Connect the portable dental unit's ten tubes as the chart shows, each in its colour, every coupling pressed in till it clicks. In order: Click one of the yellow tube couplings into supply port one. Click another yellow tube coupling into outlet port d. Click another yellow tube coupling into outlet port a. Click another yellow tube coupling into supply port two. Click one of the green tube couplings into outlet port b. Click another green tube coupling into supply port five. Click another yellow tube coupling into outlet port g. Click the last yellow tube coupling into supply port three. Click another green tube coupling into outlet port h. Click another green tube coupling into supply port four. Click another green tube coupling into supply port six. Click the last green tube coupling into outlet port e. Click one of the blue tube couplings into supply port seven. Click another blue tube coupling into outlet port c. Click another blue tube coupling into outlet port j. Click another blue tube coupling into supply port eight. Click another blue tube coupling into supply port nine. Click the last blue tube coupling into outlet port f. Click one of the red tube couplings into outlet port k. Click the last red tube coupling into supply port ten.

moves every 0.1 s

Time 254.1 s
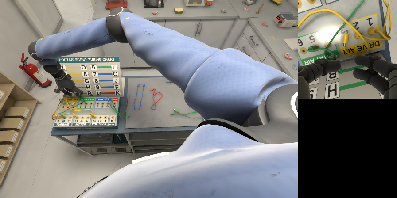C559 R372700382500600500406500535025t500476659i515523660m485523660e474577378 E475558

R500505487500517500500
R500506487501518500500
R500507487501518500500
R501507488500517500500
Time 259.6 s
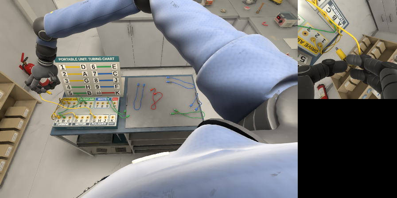C559 R353661364452583470448446434000t500489658i515506660m485516659e498556393 E475558

R520538505508476521500e541540509
R519541505510477522500e536537506
R517541504511477522500e530534503
R515542503512478522500e522533501
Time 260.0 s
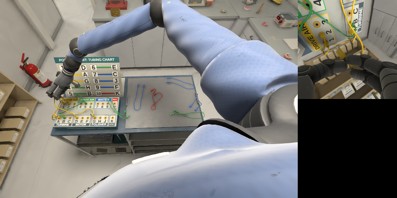C559 R360680366440570462493448415000t500489658i515506660m485516659e512571396 E475558

R512540503512481521500
R509537501511484520500
R506532501509488515500
R503526500506493509500
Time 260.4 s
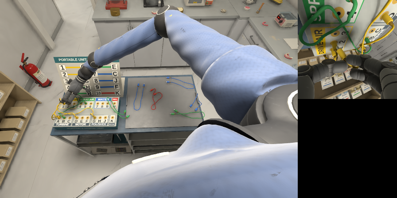C559 R363694367432560457525464410000t500489658i515506660m485516659e517583395 E475558

R500514499503497505500t500503499
R500504499t500503498i500496498
Rt500504498m500499500
Ri500495498
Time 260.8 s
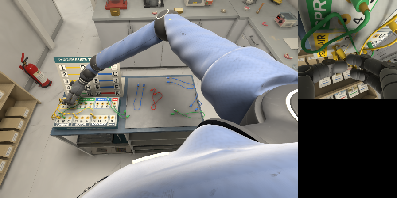C559 R364697367431559457527466410000t500489658i515506660m485516659e518586394 E475558

R501500498i500496498
R504500497t500502499
R508500496
R509500496
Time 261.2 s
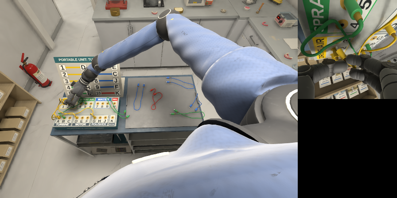C559 R366697366431559457527466410000t500489658i515506660m485515659e520586394 E475558

R507501497
R503503498
R501504498
R500505498
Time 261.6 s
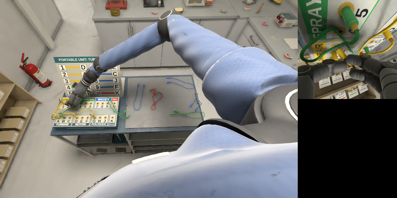C559 R368699366431559457527466410000t500489658i515506660m485515659e521587394 E475558

R499505499e496502498
R500503500
R500501501
R500501502
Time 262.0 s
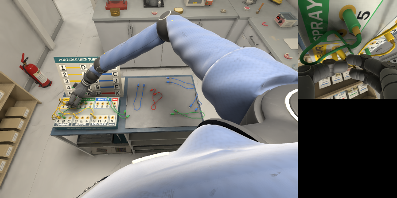C559 R367700366431559457527466410000t500490658i515507660m485515659e520588395 E475558

R500501504
R501501505
R501500505t500502499
R500501506
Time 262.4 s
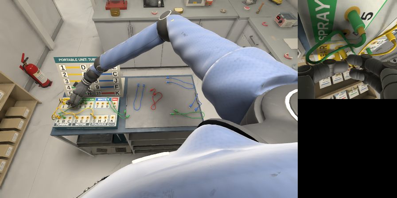C559 R368700368431559457527466410000t500490658i515508661m485515659e520587395 E475558

R500501505t500503498i500493497m500499499
hold
R500501501t500504497i500491496m500499499
hold
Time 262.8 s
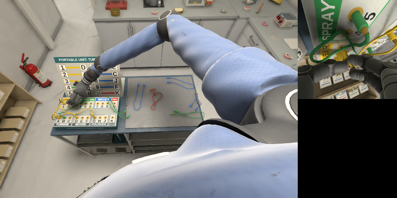C559 R368699369431559457527466410000t500491658i515509661m485514658e520587395 E475558

hold
R499503502t500505496i500490495m500498499
R498505503
R498507503
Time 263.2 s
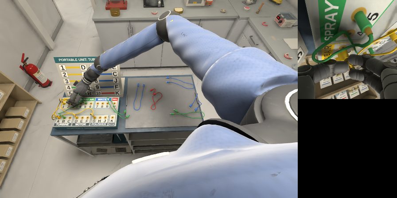C559 R367700370431559457527466410000t500492656i515511662m485514658e520588395 E475558

R499508501t500506497i500487494m500497499
R500509500
R500510499
Rt500506497i500485493m500497499
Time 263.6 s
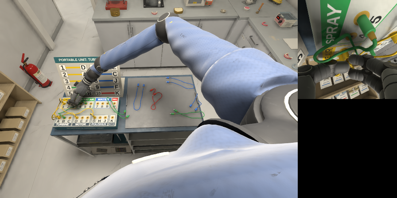C559 R367702370431559457527466410000t500493656i515511662m485512657e519589394 E475558

R500506500
Rt500507496m500497499
hold
Ri500484493m500497499
R500503500t500501498i500490495m500501500
R500501500t500491501i500502497m500507502
R500499500t500484503i500510498m500512503
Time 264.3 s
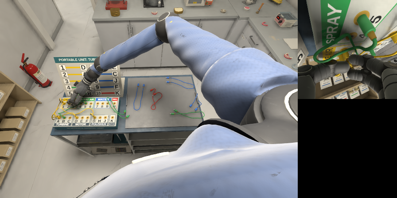C559 R367702370432559457527465410000t500492656i515511661m485511657e519589394 E475558

R500498500t500482504i500512499m500512503
R500495499t500489502i500511500m500510503
R502493499t500496500i500505500m500507502
R506489501i500501500m500505501
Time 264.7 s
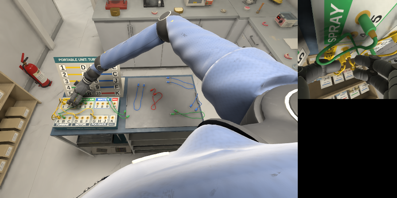C559 R368700370431559457527466410026t500476659i515524660m485524660e521588394 E475558

R510484504m500501500
R511481506i500499500m500498499
R510483505e508487505
R505489503e505492502
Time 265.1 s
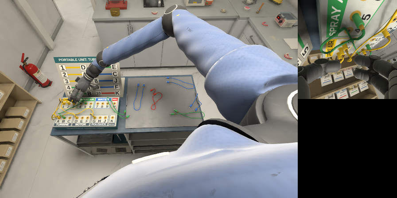C559 R372693373431559458527466410025t500476659i515523660m485524660e526582397 E475558

R501496500e501500500
Rm500499500e498502499
hold
R501497498t500499500i500501500m500501500
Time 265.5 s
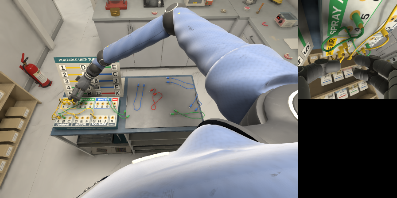C559 R373693374431559457527466410025t500476659i515523660m485523660e526582397 E475558

R510494493501500499500
R521490488503500497500
R532489483508498493500
R541491480512497489500
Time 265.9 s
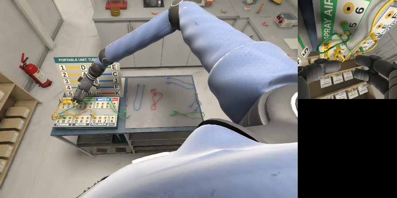C559 R382690369435565461526470408027t500475659i515524660m485524660e532574399 E475558

R547496479514496487500e506457507
R551501479514495486500e500458505
R552504479514495484500e496462503
R553506479514495484500
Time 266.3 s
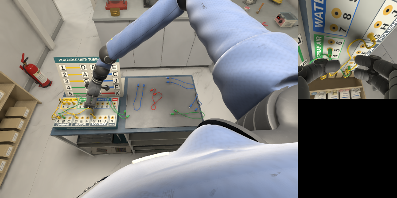C559 R404690361451583473527485405027t500475659i515524660m485524660e535556402 E475558

R553506479514495483500e495483500
R552506480514494483500
R552507479514494483500
R552508479514494482500e478496499
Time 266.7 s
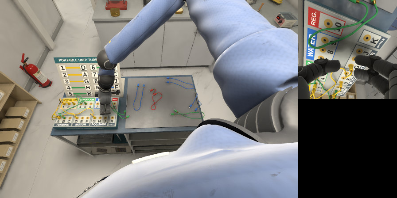C559 R428694353473596490532499405027t500475659i515524660m485524660e531549402 E475558

R548509481513494483500e476503498
R543512483511495484500
R530517487508497487500
R517520491505498492500e481519496
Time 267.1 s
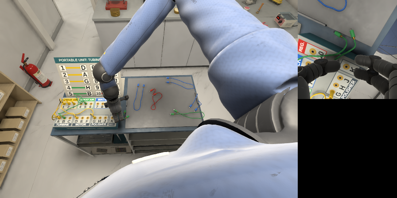C559 R447700347493600504539506408027t500475659i515524660m485524660e521551400 E475558

R508513496503499495500e492518498
Re497508499
hold
hold
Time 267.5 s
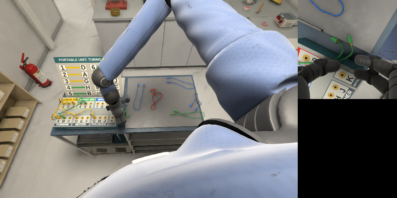C559 R450703346497600506540507409027t500475659i515524660m485524660e519555399 E475558

hold
hold
R503505499499496502500t500501500i500499500m500499500
R507512500497492504500t500505498i500496499m500496499e535522504
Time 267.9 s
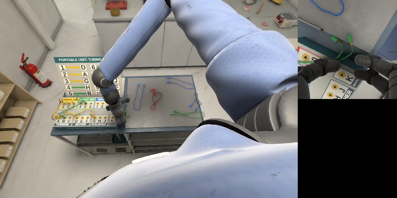C559 R451704347496600506543507410027t500475659i515524660m485524660e521556400 E475558

R512518502496490505500t500502500i500499500m500499500e552533505
R514521503495489506500t500505498i500496499m500496499e552528503
R511520501496490506500t500500501i500499501m500498501e541520501
R507517500497493504500t500502499i500497499m500497499
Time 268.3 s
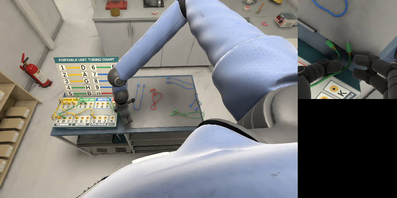C559 R455713347488599498556505417019t500479657i515520659m485521659e538567401 E475558

R503514499498496502500t500498501i500500501m500501500
R499511498t500499501m500500501
R499507498m500501501e508511499
R500504499e511511499
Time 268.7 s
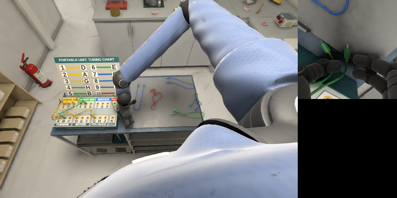C559 R456719348487599496559504419020t500478659i515520660m485521660e543572401 E475558

Re509508499
hold
hold
hold
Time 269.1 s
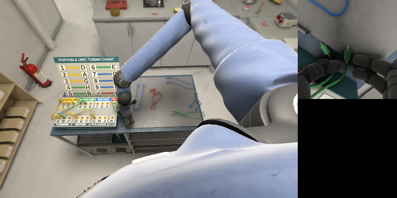C559 R456719348487599496558504419020t500478659i515520660m485521660e544574400 E475558

hold
hold
Rt500506500i500495500m500495500
hold
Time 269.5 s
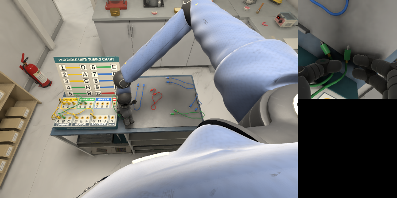C559 R456719348487599496558504419019t500479659i515520660m485520660e544574400 E475558

Ri500495500m500495500
Rt500504500i500494500m500495500
Ri500495500m500495500
Rt500503500i500494500m500495500
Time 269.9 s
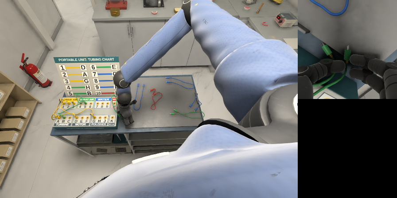C559 R456719348487599496558504419006t500485659i515513661m485514660e544574400 E475558

Rt500504500i500494500m500495500
Rt500504500i500494500m500495500
Rt500504500i500494500m500495500
R499497499t500504500i500495500m500495500
